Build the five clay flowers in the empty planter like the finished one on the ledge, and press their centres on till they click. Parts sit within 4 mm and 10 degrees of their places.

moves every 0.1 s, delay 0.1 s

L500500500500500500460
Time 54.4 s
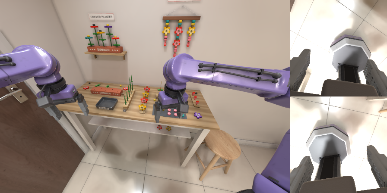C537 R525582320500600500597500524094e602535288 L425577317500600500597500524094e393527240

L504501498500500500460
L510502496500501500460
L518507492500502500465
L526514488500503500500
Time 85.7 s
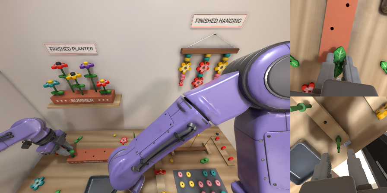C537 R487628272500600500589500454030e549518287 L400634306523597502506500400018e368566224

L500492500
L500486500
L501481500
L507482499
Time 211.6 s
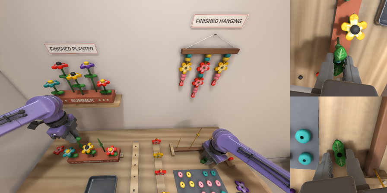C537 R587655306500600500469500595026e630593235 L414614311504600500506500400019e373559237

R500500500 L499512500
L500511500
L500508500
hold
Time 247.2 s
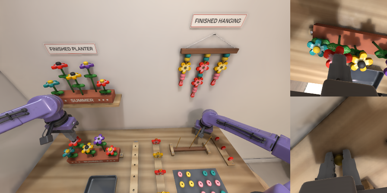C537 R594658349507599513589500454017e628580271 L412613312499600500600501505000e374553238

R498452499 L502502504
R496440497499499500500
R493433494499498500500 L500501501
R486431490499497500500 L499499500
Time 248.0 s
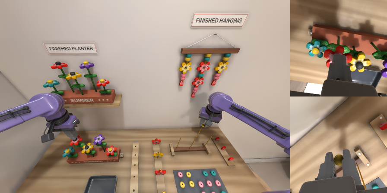C537 R589624344506599513591500458017e630578266 L413612313500600500600500505000e376552238

R438478471499497500500 L481494470500500500540
R432485473499497500500 L472503458
R429490474499497500500 L466510450
R427492476499496500500 L463517446
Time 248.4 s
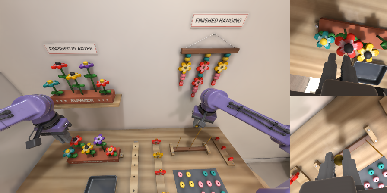C537 R570615335506599513592500460017e628576272 L408609305500600500600500505027e372555229

R427493478e473497553 L462523446
R427493480500497501500e465499556 L461527448
R426493482500497501500e458498557 L460530449e507576444
R426493484500496501500e453492555 L460531450e516573446
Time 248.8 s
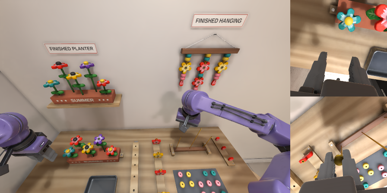C537 R548612328506599513593499464017e620574288 L396615288500600501600500505040e368574210

R426493485e445487553 L460533452e523564448
R426493486500496500500e440485548 L464535457e527555455
R426494486e436484543 L470536465
R426494488500497501500e434479535 L479532477
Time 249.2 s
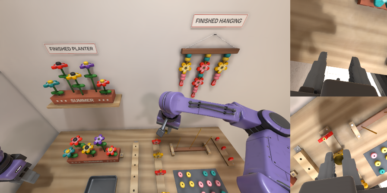C537 R524610323505599513594499467016e603571306 L384626273500600501600500505040e374596193

R425495489500497501500e432473527 L488527486
R425495490500497501500e431468519 L495517494
R425495491501496501500e428474514
R425495493e428482509 L499503499
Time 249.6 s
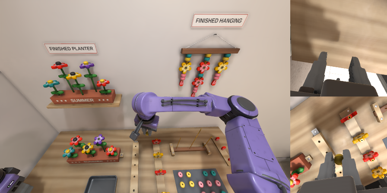C537 R500608318505599513595499470016e581563316 L379634267500600500600500505040e380605187

R425497494501497501500e427491505
R425498496500497501500e427496500
R424499498500496501500e427500495
R424501500e428505490
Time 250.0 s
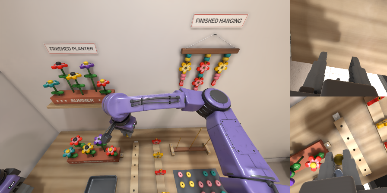C537 R476607315505599513596499473016e557558317 L379635267500600500600500505040e381606187

R426503503501497501500e430509485
R434505505501497501500e438510482
R445506506e449512482
R460507507501498501500
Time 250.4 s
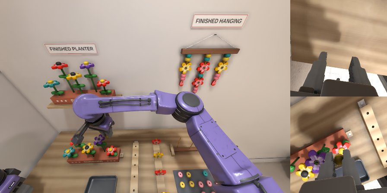C537 R453608315505599513597498477016e534560313 L379636267500600500600500505040e381606187

R473507506
hold
R494503504500499501500
hold
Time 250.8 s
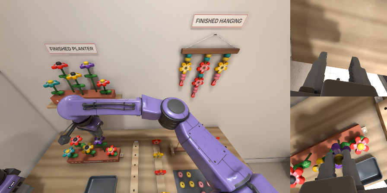C537 R442610316504599514598499479016e523562309 L379636267500600500600500505040e381606187

hold
hold
hold
R501501498501500500500
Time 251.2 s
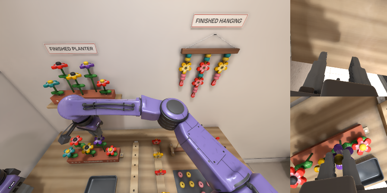C537 R441610317503599513598500479016e523563309 L379635267500600500600500505040e381606187

R502503495
R502504494
R502505495501500500500
R501505496
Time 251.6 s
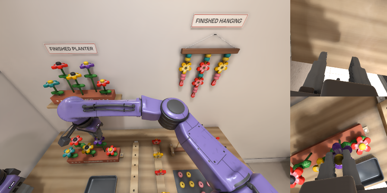C537 R442611315503599514598500479016e524563309 L379635267500600500600500505040e381606187

R501506498
R501506499
R501507500
hold
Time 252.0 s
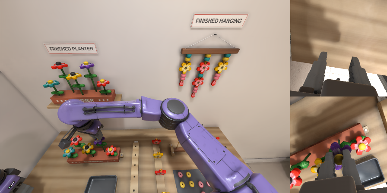C537 R442613315503599515598500479016e524563309 L379635267500600500600500505040e381606187

R500503500
hold
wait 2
R498500498
R496500497
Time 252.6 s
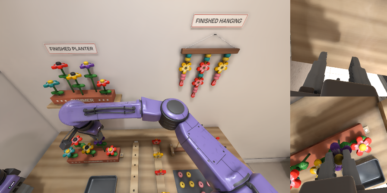C537 R442614315503599515598500479016e524564309 L379635267500600500600500505040e381606187

R494500495
R494500495
R495500496
R498500499500500500511
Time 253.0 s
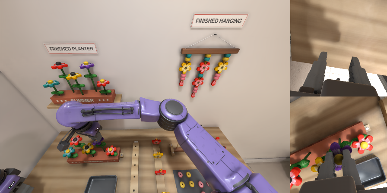C537 R440614313503599515598500479016e522563308 L379635267500600500600500505040e381606187

R499500500e499504500
hold
hold
R500499500499500500500
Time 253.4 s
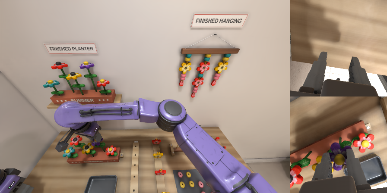C537 R440614313503599515598500479027e522564308 L379635267500600500600500505040e381606187

R501494500496500501500
R501489501492500502500
R502490502489500503500
R502493502488500503500
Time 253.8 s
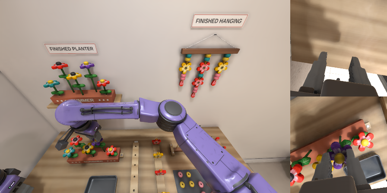C537 R440613313503599511598500479027e522564308 L379636267500600500600500505040e381606187

R502498501491500502500
R501499501
R500500500
R500500500499500500473
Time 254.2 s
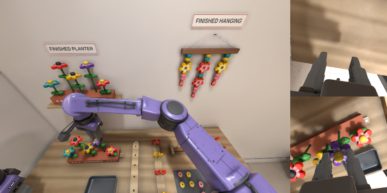C537 R440611314500600501598500479027e523565309 L379636267500600500600500505040e381606187

hold
R500500500
hold
R500500500
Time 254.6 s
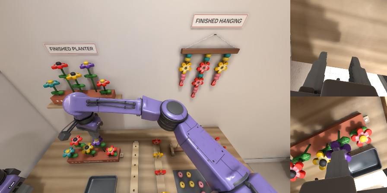C537 R440611314500600500598500479000e523565309 L379636267500600500600500505040e381606187

R500503500
R500507500
R501511500e500508502
R501512500e500509502
R501511500e501509502
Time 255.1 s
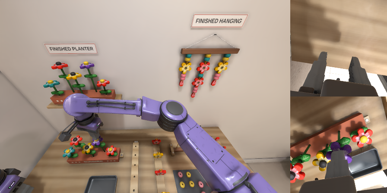C537 R440613314500600500598500479000e523566309 L379636267500600500600500505040e381606187

R500512500
hold
hold
hold
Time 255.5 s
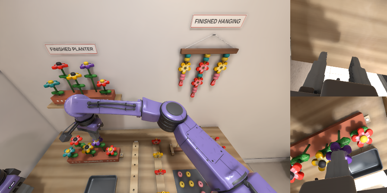C537 R440613314499600500598500479000e523567310 L378635267500600500600500505040e381606188

R502507504
R504504506
R505503507
R504502506
hold
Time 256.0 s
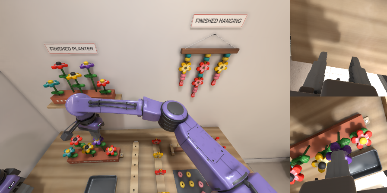C537 R441613315500600500598500479000e524567310 L379635267500600500600500505040e381606187

R501501501
R501499500
R501496500
R503490499
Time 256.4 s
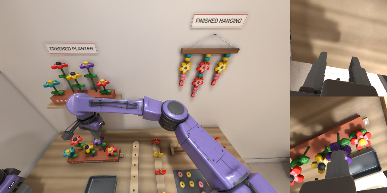C537 R441613315500600500598500479000e525566310 L379635267500600500600500505040e381606187

R507484496
R519482490500499500500e518490507
R532483484500498500540e531490512
R546486480500497500540e545490516
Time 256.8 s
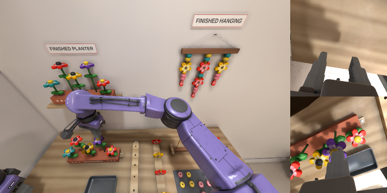C537 R445608313500600500598500480000e527564311 L379635267500600500600500505040e381606187

R557488479500497500540e555489516
R565490482500497500540e561490514
R570492486500497499540e566493511
R572493489499497499540e568497507
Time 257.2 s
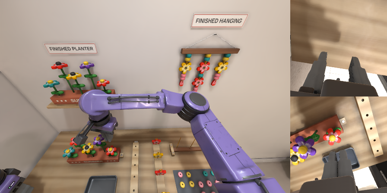C537 R462604307499600500599501483021e542561316 L379635267500600500600500505040e381606187

R572494489499497499524e568498502
R571495487499497499500e567499497
R569496484500497499500e565499492
R563498481500497499500e559500489
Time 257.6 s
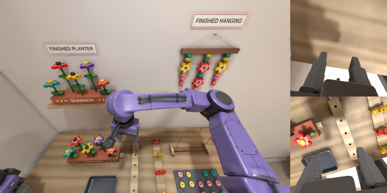C537 R484602304499600500599501486060e564560318 L379635267500600500600500505040e381606187

R555499481500497499500e552500487
R543501483e540501488
R531502487
R518502492
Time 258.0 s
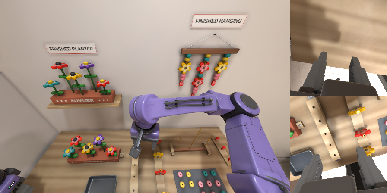C537 R501602299499600501599501489060e582560315 L379635267500600500600500505040e381606187

hold
hold
hold
hold
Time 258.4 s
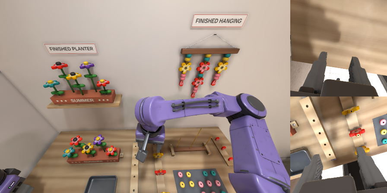C537 R505603297500600500599500489060e586560313 L379635267500600500600500505040e381606187

hold
hold
hold
hold
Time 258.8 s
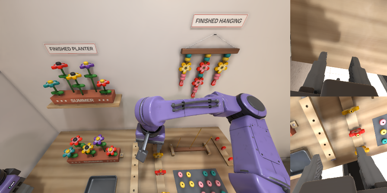C537 R505603297500600500599500489060e586560313 L379635267500600500600500505040e381606187

hold
hold
hold
hold
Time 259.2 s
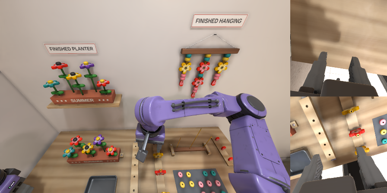C537 R505603297500600500599500489060e586560313 L379635267500600500600500505040e381606187

done
